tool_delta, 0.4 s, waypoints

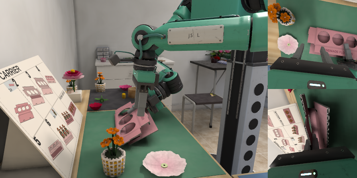R -12 303 756, -81 50 -31, 50 86 6, 3. L 16 224 592, -11 99 -1, -12 0 99, 55. Base. Camera 346, 0 27 96, 100 0 0

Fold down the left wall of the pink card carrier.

R494489468500500500498 L506515512500488500500 B500500500
